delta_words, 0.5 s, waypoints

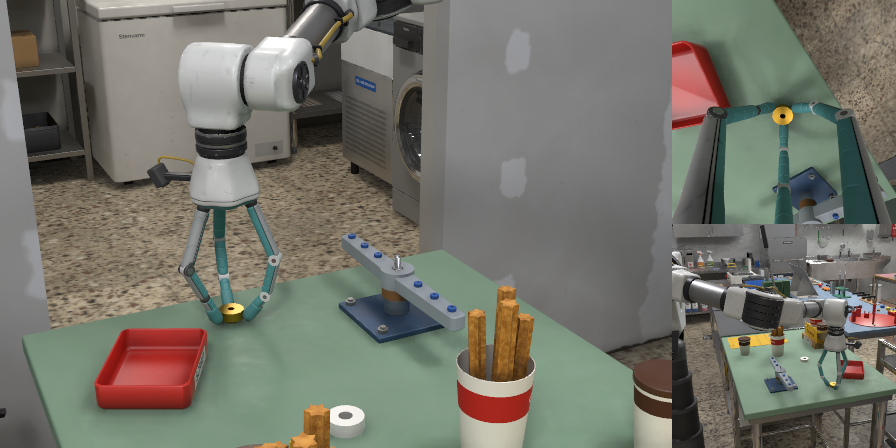R -137 507 1039, 0 100 0, 68 0 73, 29, tips 0 -22 199, 16 10 199, -19 10 200. Base. Camera 522, 0 36 93, 100 1 0

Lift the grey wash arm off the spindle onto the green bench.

R right 13 up 42 cw 2 open 29t500485500i514507500m487508500
